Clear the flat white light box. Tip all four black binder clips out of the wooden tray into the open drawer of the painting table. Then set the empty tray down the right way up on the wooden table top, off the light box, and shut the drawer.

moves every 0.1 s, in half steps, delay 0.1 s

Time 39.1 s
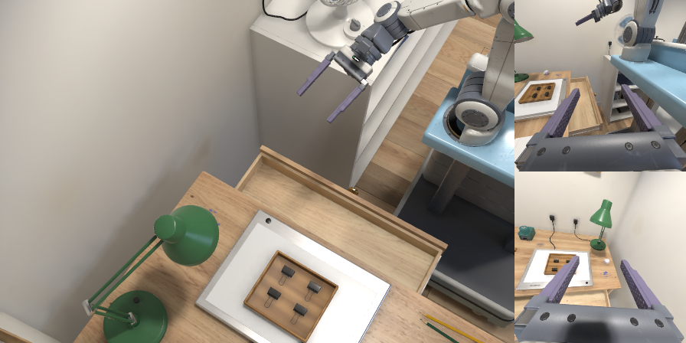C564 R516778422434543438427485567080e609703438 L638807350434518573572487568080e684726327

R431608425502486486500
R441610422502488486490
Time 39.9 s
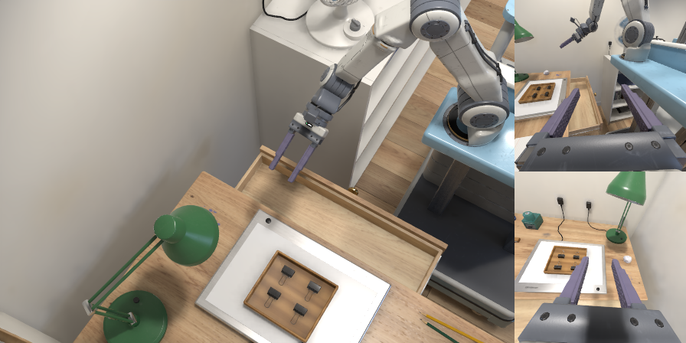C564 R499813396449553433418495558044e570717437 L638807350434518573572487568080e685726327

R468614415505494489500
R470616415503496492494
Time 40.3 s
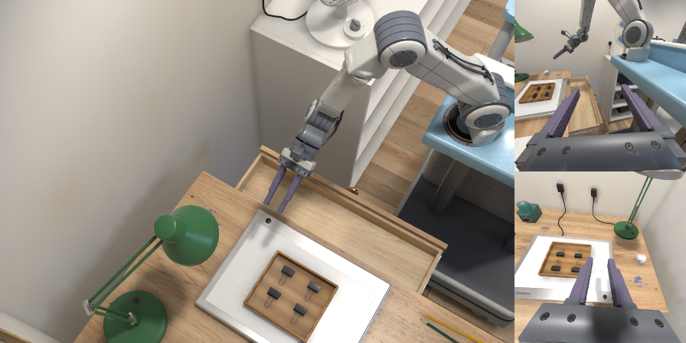C564 R494831383454557432417498555028e556729429 L638807350434518573572487568080e685726327

R478616414503498494500
R479618416504498496500
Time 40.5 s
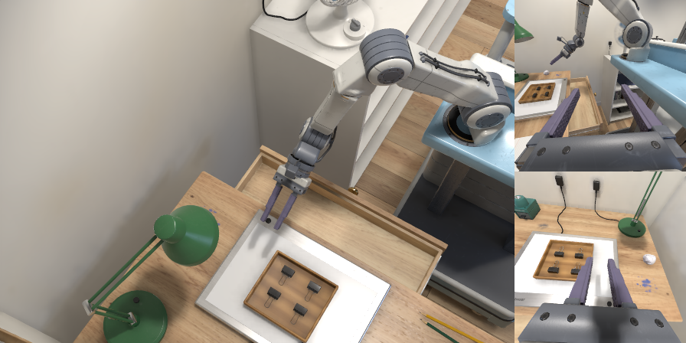C564 R492841376455559433416499555028e551736424 L638807350434518573572487568080e685726327

R481612420504498496500
R486602425
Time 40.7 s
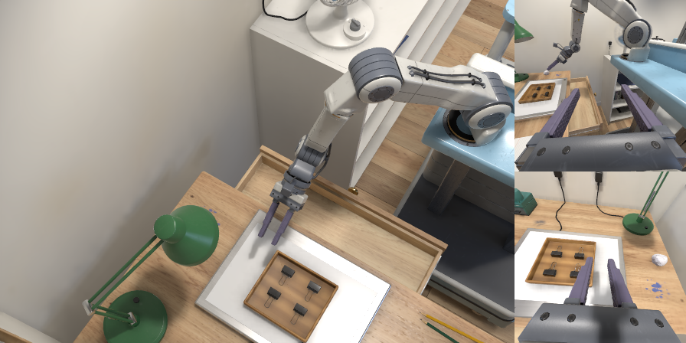C564 R490850369457560433416499554028e547744418 L638807350434518573572487568080e685726327

R489582439502500498500
R493560455502500498500
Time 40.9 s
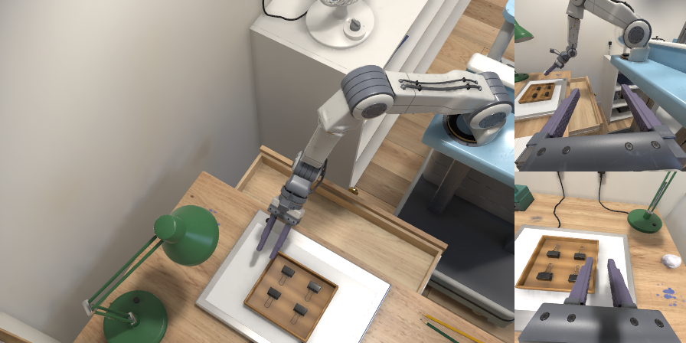C564 R489857364457561433416500554028e544751414 L638807350434518573572487568080e685726327

R495538472
hold
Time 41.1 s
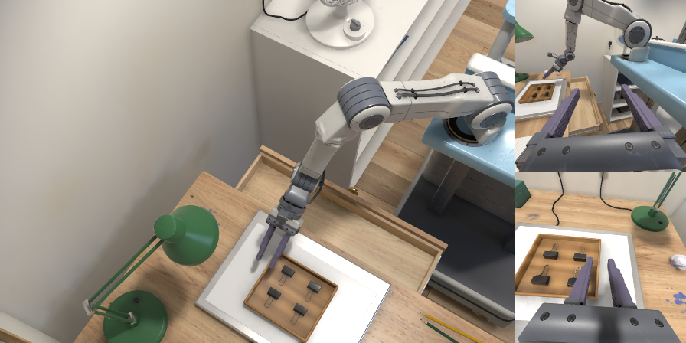C564 R489861361458561433416500554028e543755412 L638807350434518573572487568080e684726327

hold
hold
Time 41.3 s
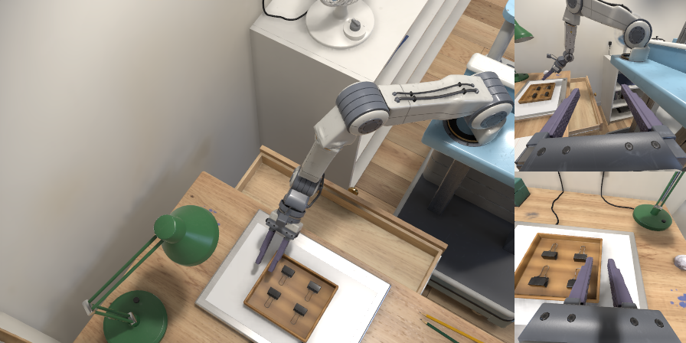C564 R489862360458562433416500554028e543756411 L638807350434518573572487568080e684726327

hold
R500504498
R498510496
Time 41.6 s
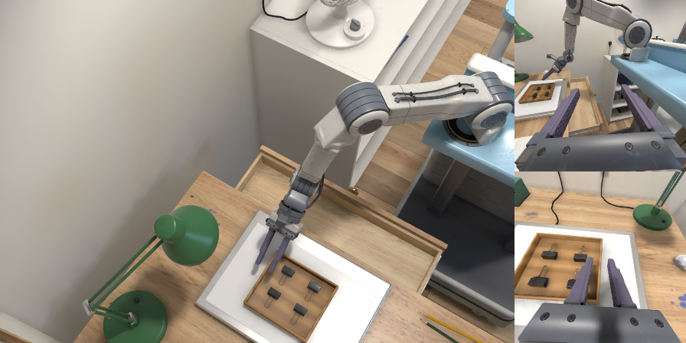C564 R489862360458562434416500554028e543756411 L638807350434518573572487568080e684726327

R495522492
R491532489
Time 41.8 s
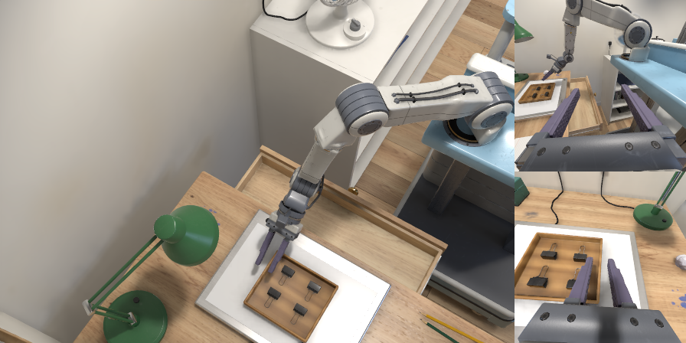C564 R488864360458562434416500554028e543757411 L638807350434518573572487568080e684726327

R490542485
R488546483
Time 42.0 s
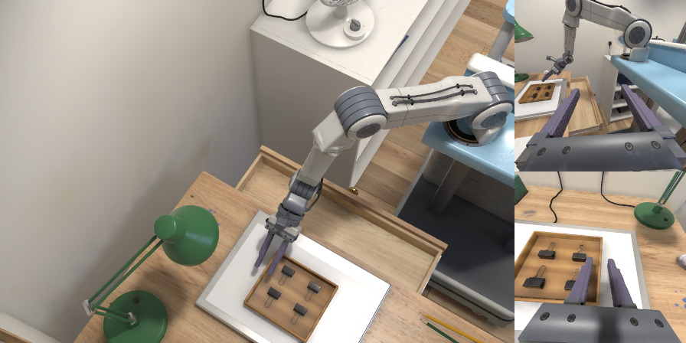C564 R487867358458562433416500554028e542760410 L638807350434518573572487568080e684726327

R490544485
R489540487
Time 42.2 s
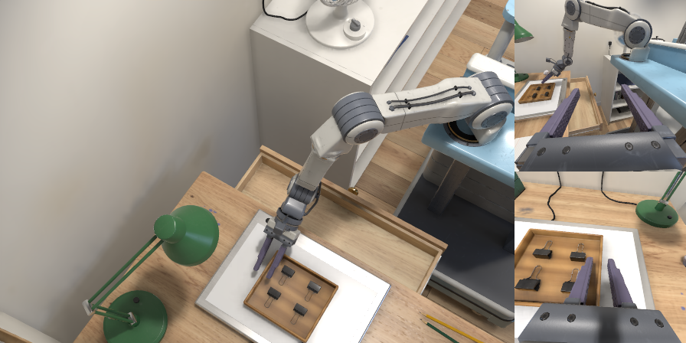C564 R487870357458562433416500554028e541764409 L638807350434518573572487568080e684726327

R491530491
R493522493
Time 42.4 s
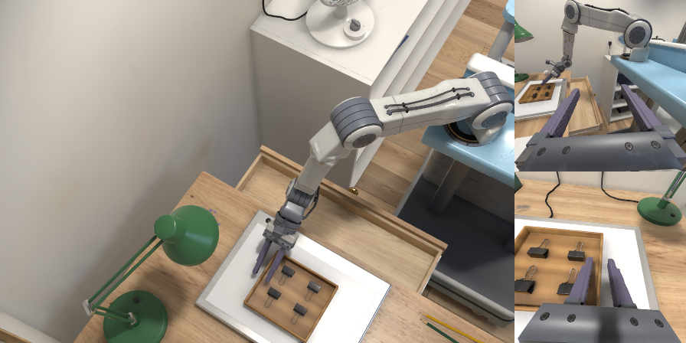C564 R486873356458562433416500554028e541767408 L638807350434518573572487568080e684726327

hold
hold
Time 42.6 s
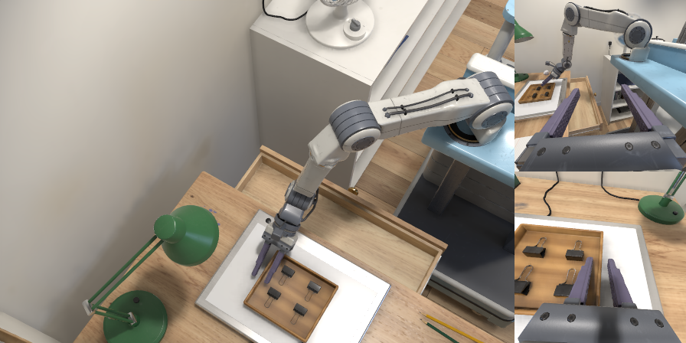C564 R485875356458562434416500554028e540768408 L638807350434518573572487568080e684726327

hold
R500500500500500500472
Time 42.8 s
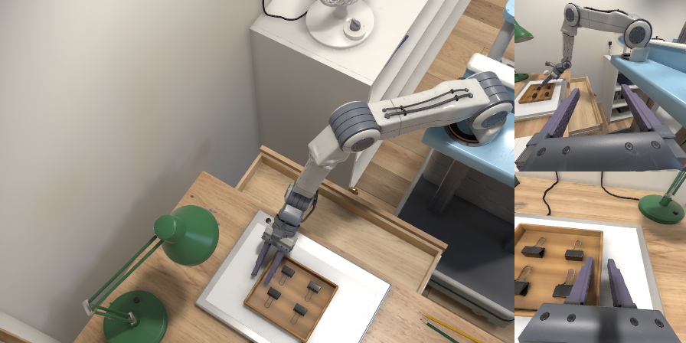C564 R485875356458562434416500554028e540768408 L638807350434518573572487568080e684726327

hold
hold
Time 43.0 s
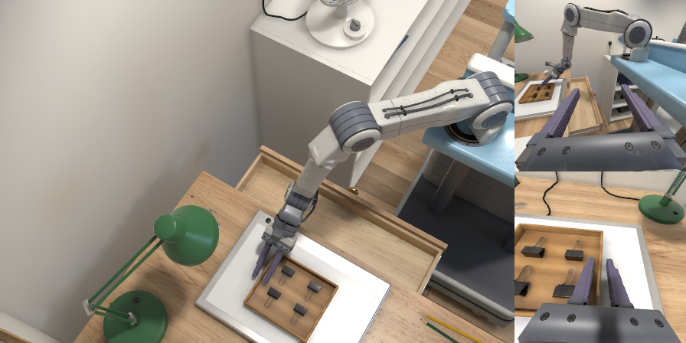C564 R485875356458562433416500554005e540768408 L638807350434518573572487568080e684726327

hold
R500498500
R500492500
R500482500
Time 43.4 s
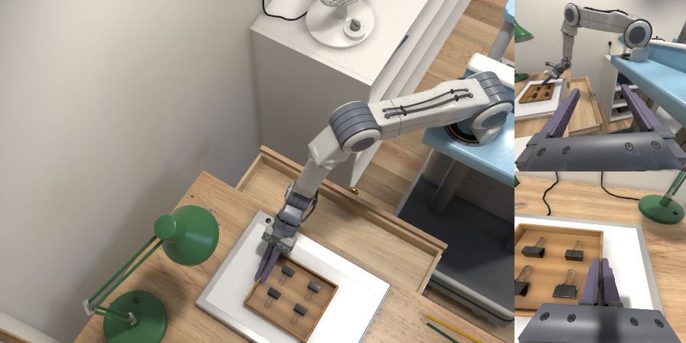C564 R485875356458562434416500554005e540768408 L638807350434518573572487568080e684726327

R500464500
R500450500
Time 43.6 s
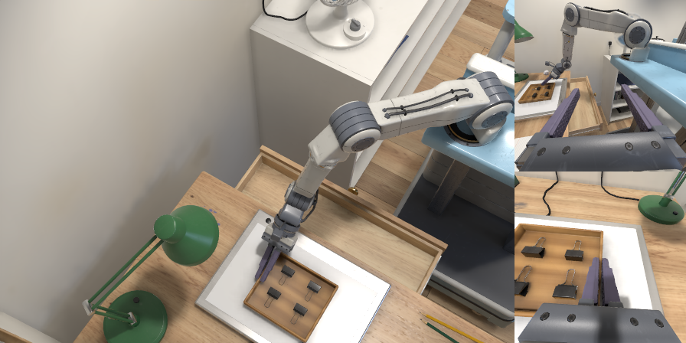C564 R485873356458562434416500554005e541766408 L638807350434518573572487568080e684726327

R502456500
hold
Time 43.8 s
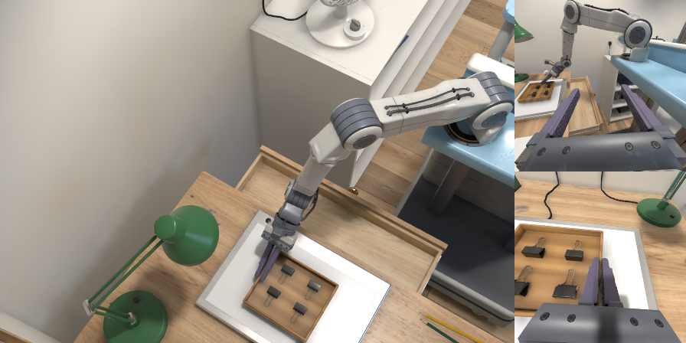C564 R485869356458562434416500554005e542763408 L638807350434518573572487568080e684726327

hold
hold
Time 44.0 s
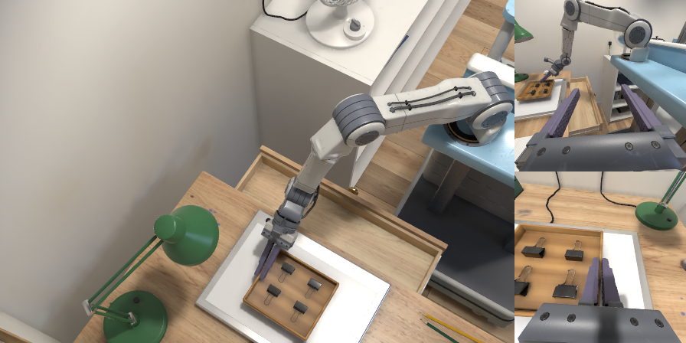C564 R485867356458562434416500554005e542762408 L638807350434518573572487568080e684726327

hold
R505494509500496502500
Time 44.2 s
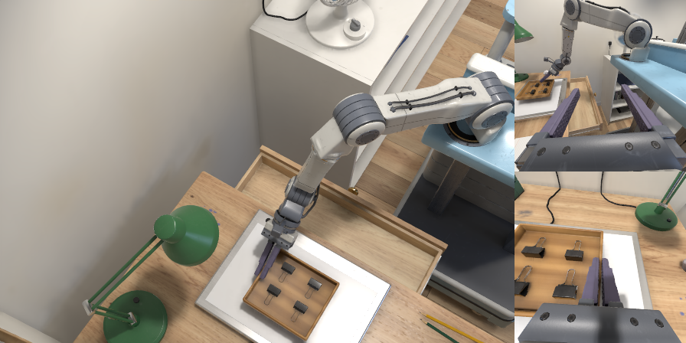C564 R485867356458562434416500554005e542762408 L638807350434518573572487568080e684726327

R510488519501490506500
R518474538503480512500
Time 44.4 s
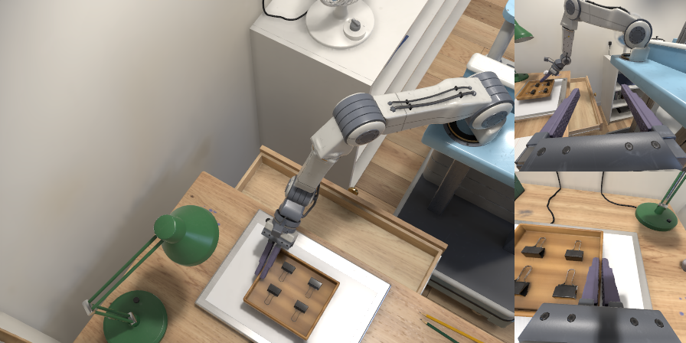C564 R486867357458562433415498552005e542761409 L638807350434518573572487568080e684726327

R526462555506472519500
R536454570509464523500
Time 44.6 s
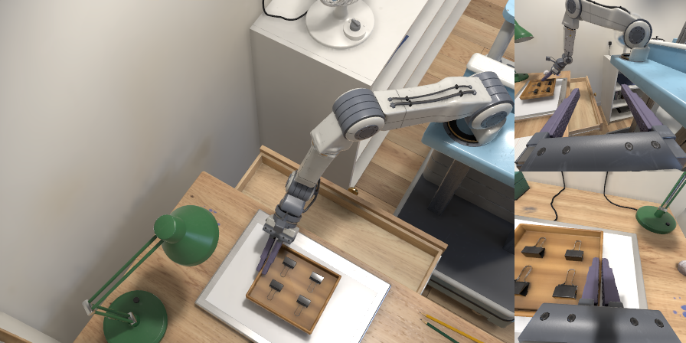C564 R488864360460561431412494546005e542758412 L638807350434518573572487568080e684726327

R541450578509460527500
R543450580509458527500
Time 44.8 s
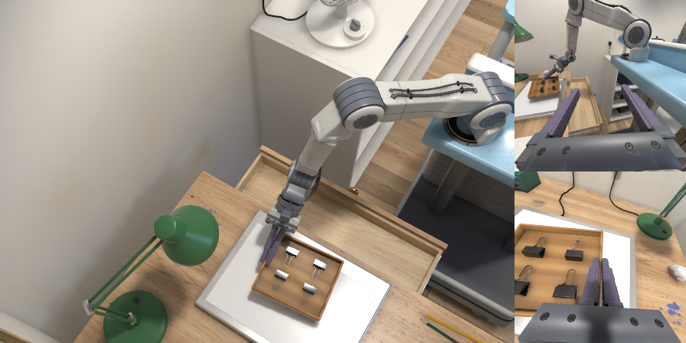C564 R491860366463560429408486536005e542755418 L638807350434518573572487568080e684726327

R543452580509458529500
R545454576509458531500
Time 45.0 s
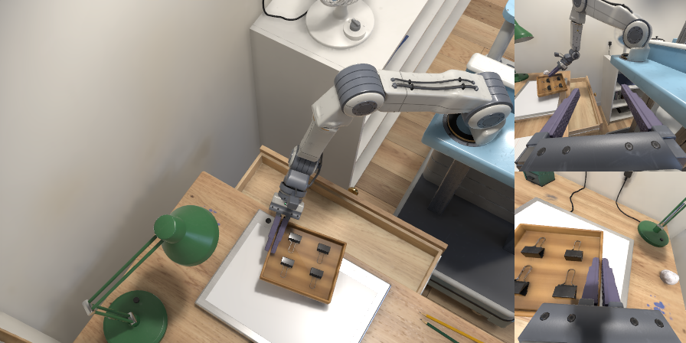C564 R494857373466559426406477525005e542751423 L638807350434518573572487568080e684726327

R544458574509460531500
R544462568510460533500
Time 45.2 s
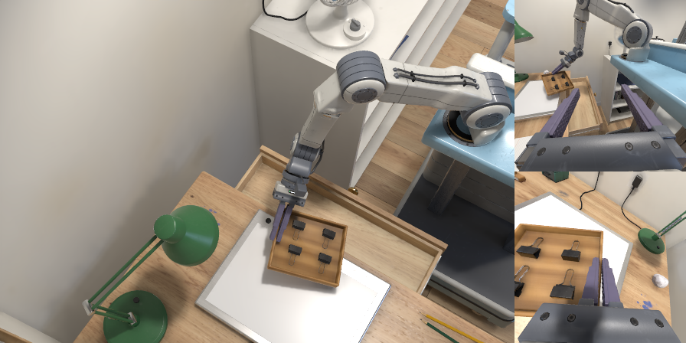C564 R497853379470558424406468513005e543748429 L638807350434518573572487568080e684726327

R541466564510462533500
R538472556508462535500
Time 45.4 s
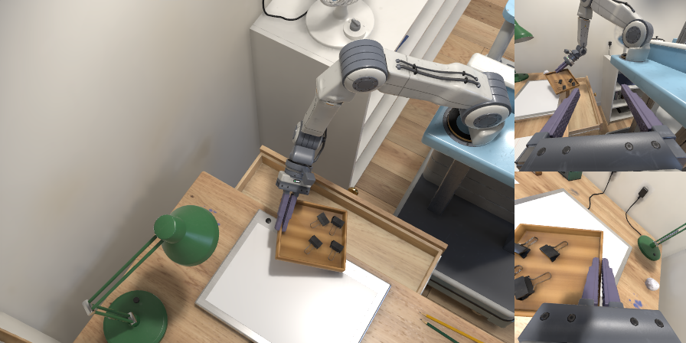C564 R501850384472557423409459502005e545745433 L638807350434518573572487568080e684726327

R536476550508462535500
R535482542506464538500
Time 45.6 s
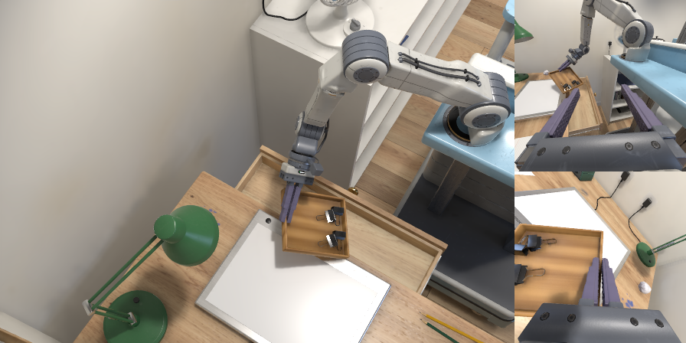C564 R504848388475557422413450492005e546743437 L638807350434518573572487568080e684726327

R532484535506466538500
R529490527504466540500
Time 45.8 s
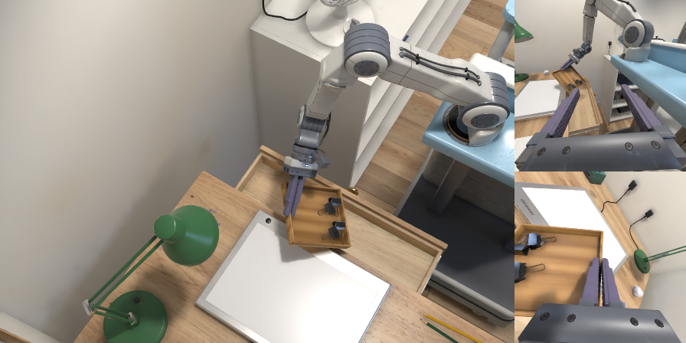C564 R506847391476555420421442483005e546743440 L638807350434518573572487568080e684726327

R528492521502468540500
R528496515502468540500
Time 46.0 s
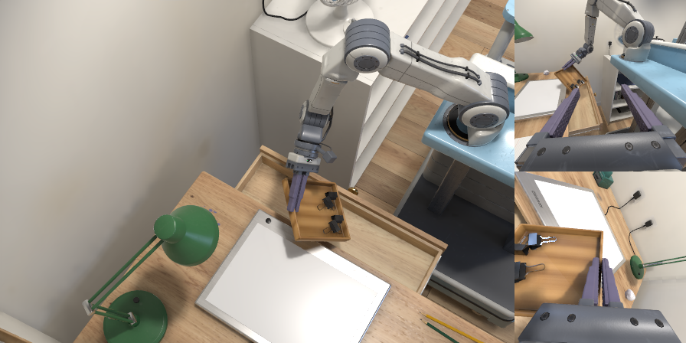C564 R508846393477554419430433476005e546743442 L638807350434518573572487568080e684726327

R530500513500468540500
R533502508501468542500
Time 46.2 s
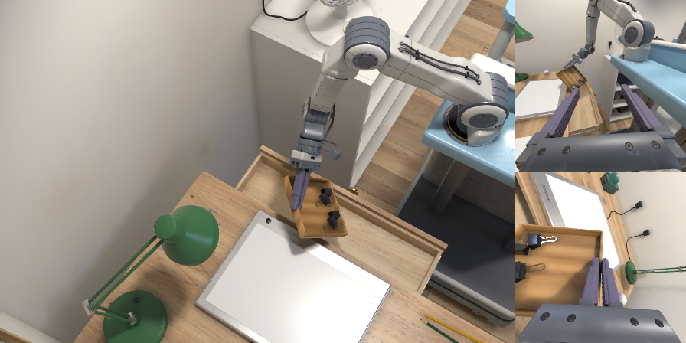C564 R511846394479552417440426470005e546743444 L638807350434518573572487568080e684726327

R535504506499470542500
R540504502499470542500
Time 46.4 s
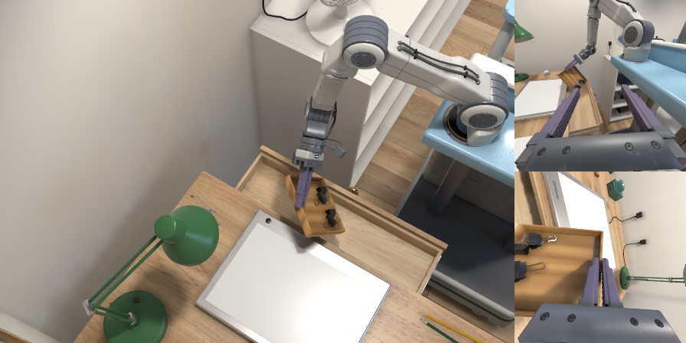C564 R513846395480549415452420465005e546745446 L638807350434518573572487568080e684726327

R546506501497470543500
R554506498495470543500
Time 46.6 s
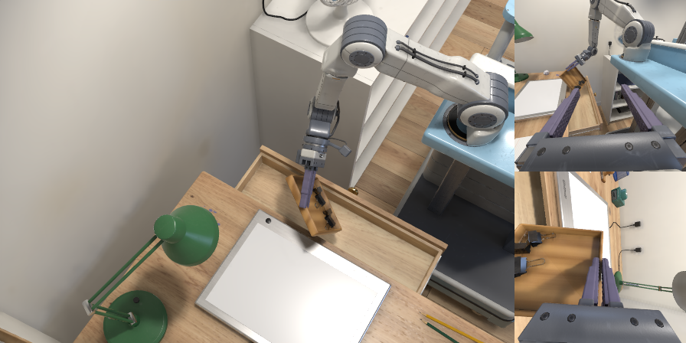C564 R517847395481546413465414462005e545746447 L638807350434518573572487568080e684726327

R558504500493472543500
R562504499491472543500
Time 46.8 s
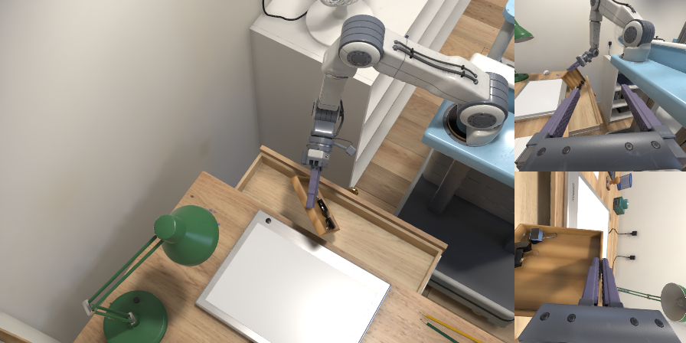C564 R521848395483542411478410462005e544748449 L638807350434518573572487568080e684726327

R564504501489472544500
R565504505487472544500
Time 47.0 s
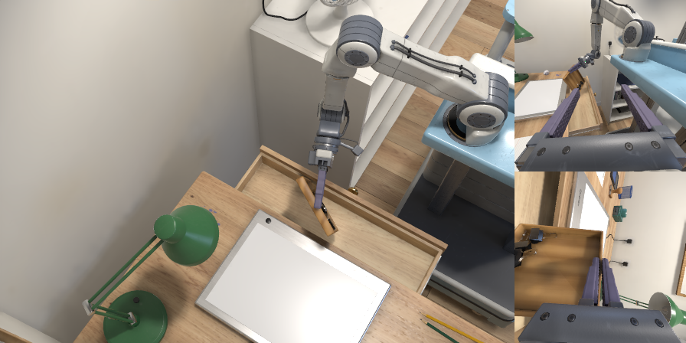C564 R526848395485538409492407463005e544751451 L638807350434518573572487568080e684726327

R567504509485474544500
R566506515483476544500
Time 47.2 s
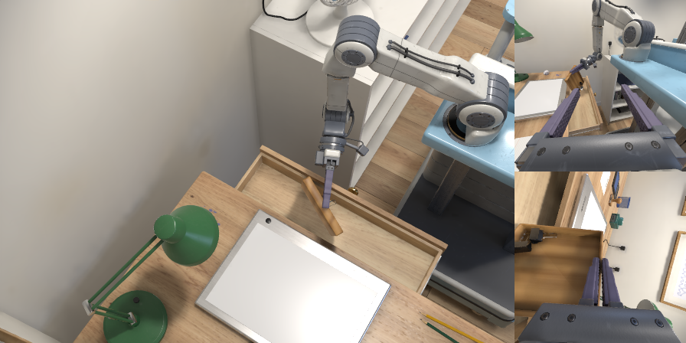C564 R531848395488532406506406467005e543754454 L638807350434518573572487568080e684726327

R564506519481476544500
R563508525479478543500
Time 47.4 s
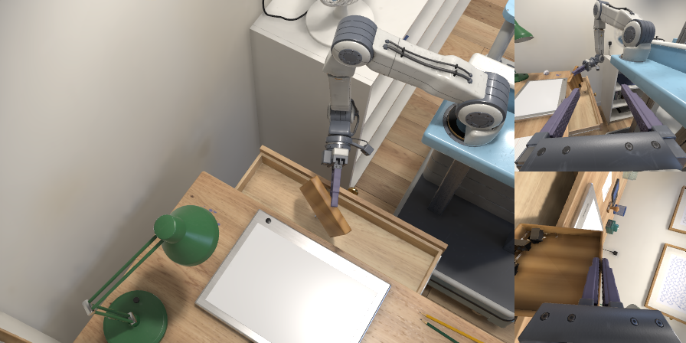C564 R537849397490526404519406472005e542759458 L638807350434518573572487568080e684726327

R562510531477478543500
R562514537477480543500
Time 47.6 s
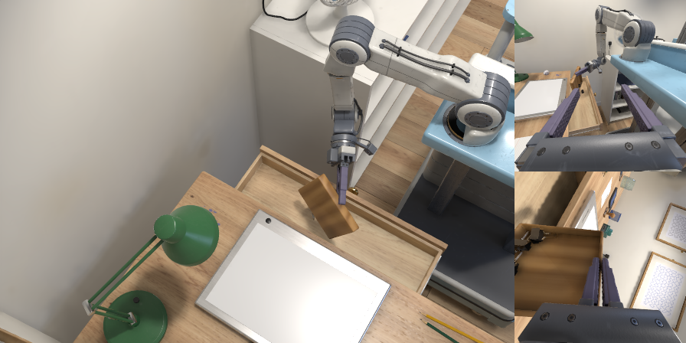C564 R541850399493519402532407480005e542764463 L638807350434518573572487568080e684726327

R561516540475480543500
R559516542474480541500
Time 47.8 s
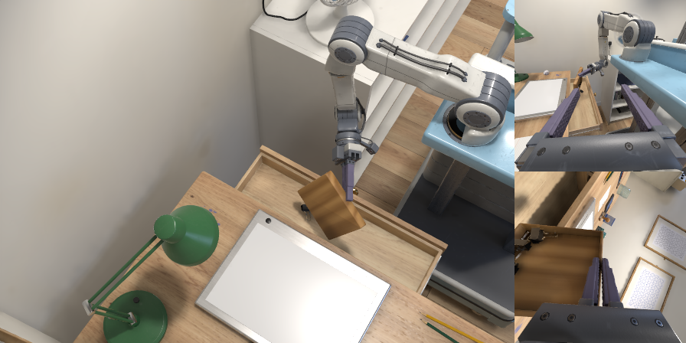C564 R546851402497512401544411488005e543770468 L638807350434518573572487568080e684726327

R557518542472482541500
R551518541474484539500
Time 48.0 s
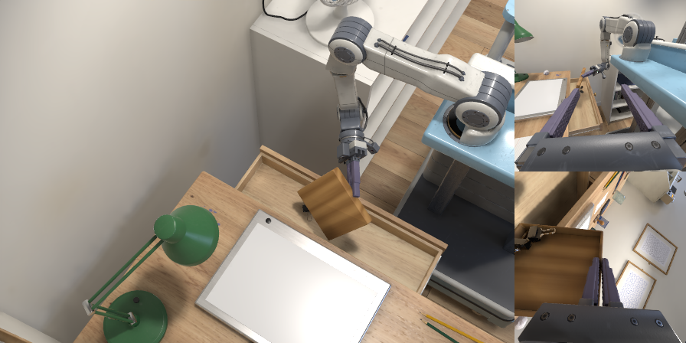C564 R551852405501504400554416497005e544776472 L638807350434518573572487568080e684726327

R544518537478486535500
R533514529483488526500
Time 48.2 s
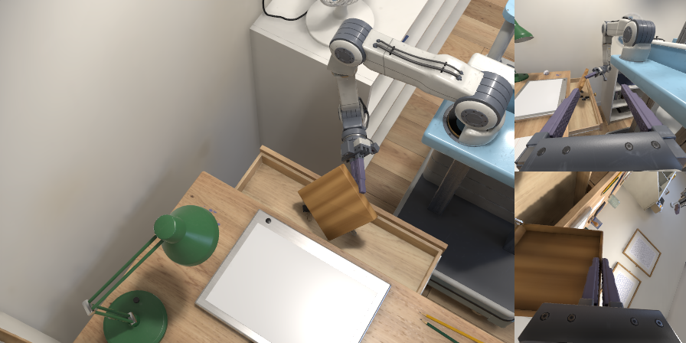C564 R555854408505498400562422505005e545782475 L638807350434518573572487568080e684726327

R522510520488492517500
R513506511493496511500
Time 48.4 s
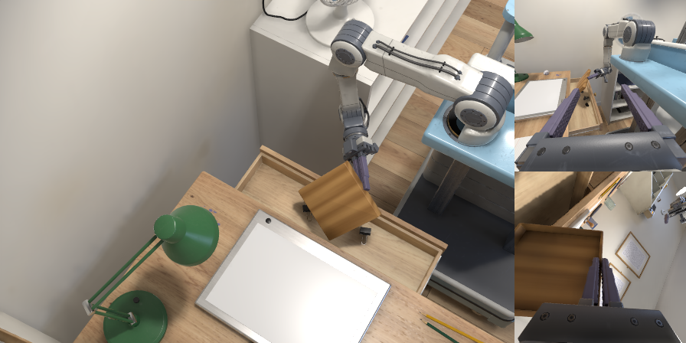C564 R557855410508494400566426510005e546785477 L638807350434518573572487568080e684726327

hold
hold
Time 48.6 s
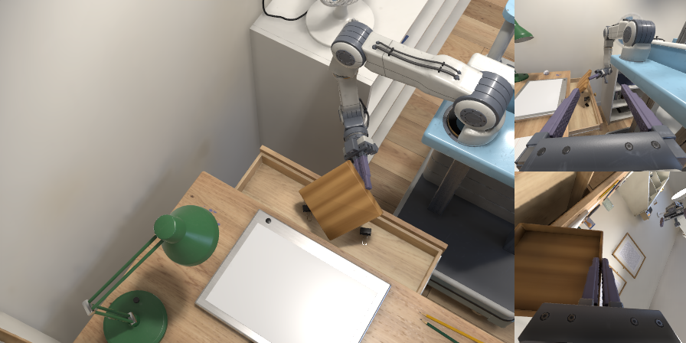C564 R557855411509493401568427511005e547786478 L638807350434518573572487568080e684726327

hold
hold
R495494509500492504500
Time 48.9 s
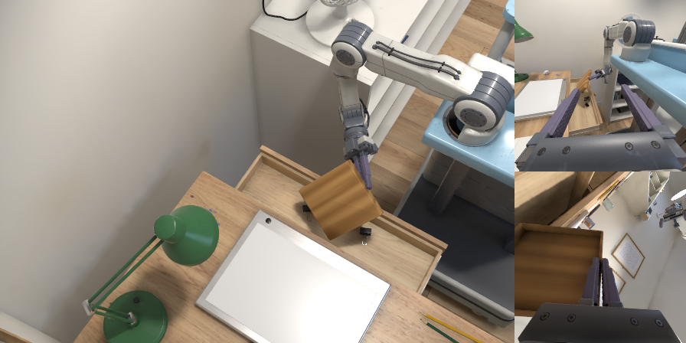C564 R558855411509493401568427511005e547786478 L638807350434518573572487568080e684726327

R490488521503484510500
R479480543510470519500
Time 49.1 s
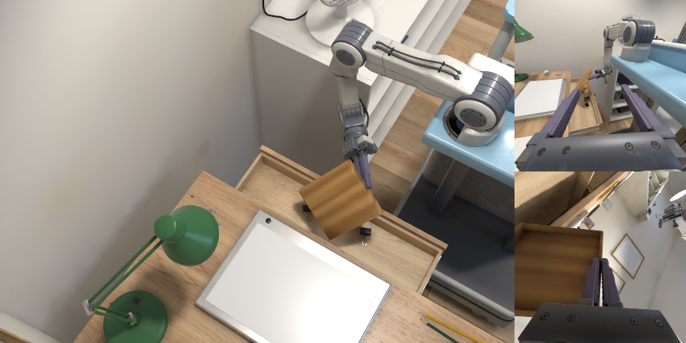C564 R557855412512494401569428513005e546785477 L638807350434518573572487568080e684726327

R467474562515456527500
R454470579518446534500
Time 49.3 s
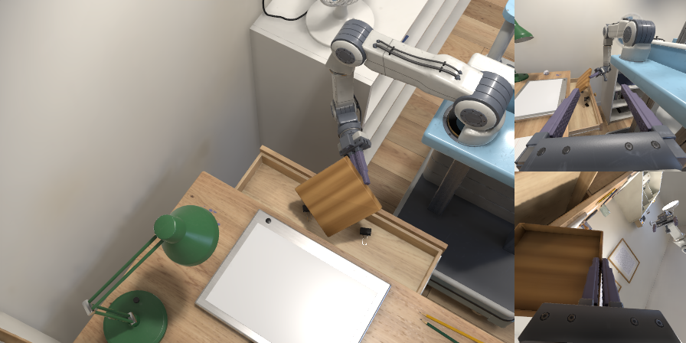C564 R555853416522498402572432517005e546781476 L638807350434518573572487568080e684726327

R444472591519442540500
R436474594519442542500
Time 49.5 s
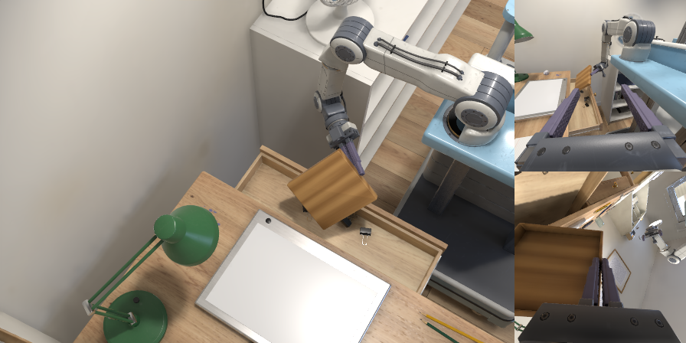C564 R551850423537506407575439526005e545776473 L638807350434518573572487568080e684726327

R428480595521442544500
R421484589521442546500
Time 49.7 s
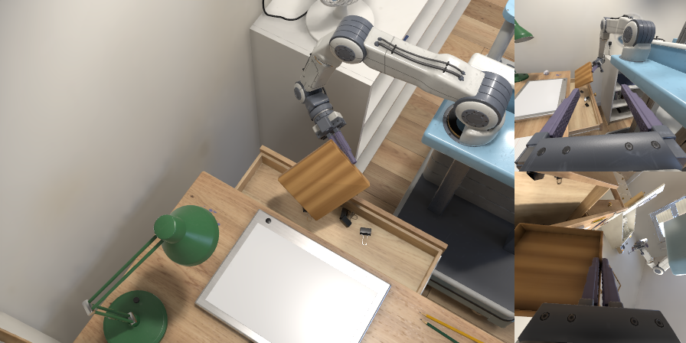C564 R546849431550516415577446535005e544773470 L638807350434518573572487568080e684726327

R415488586523444548500
R410490578524446550500
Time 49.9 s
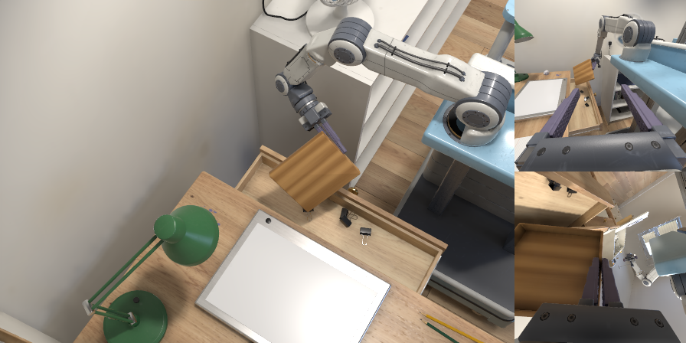C564 R539848438560529425577454544005e542772467 L638807350434518573572487568080e684726327

R403494571526448551500
R398494562528450553500
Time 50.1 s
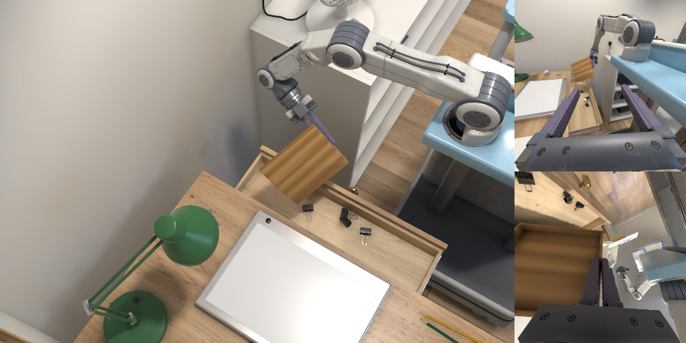C564 R532847444565542437576461552005e541772464 L638807350434518573572487568080e684726327

R393494552530452553500
R390490540532456555500
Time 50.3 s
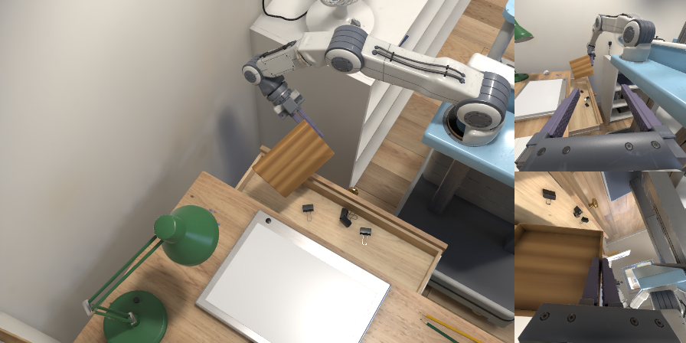C564 R523847448566556450574467559005e540771460 L638807350434518573572487568080e684726327

R387488531534458555500
R384488521536462556500
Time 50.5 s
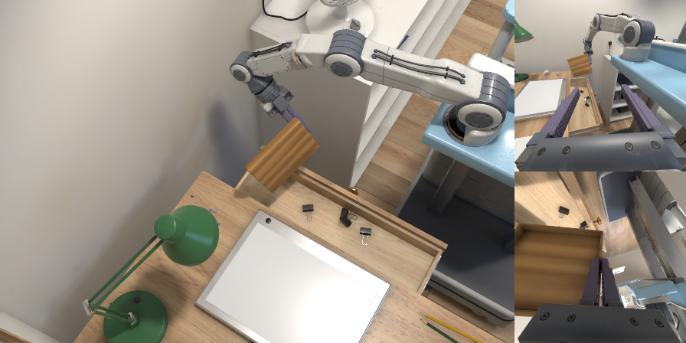C564 R515846451561570463571472565005e539770457 L638807350434518573572487568080e684726327

R382492511538464556500
R385498501541468558500
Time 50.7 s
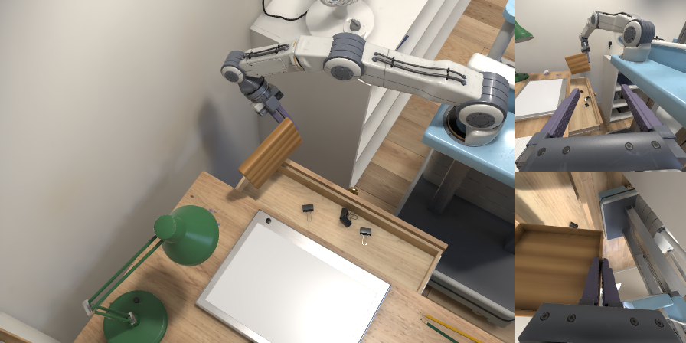C564 R505846453553582477568475569005e538767452 L638807350434518573572487568080e684726327

R388504490543472558500
R395512479545476559500
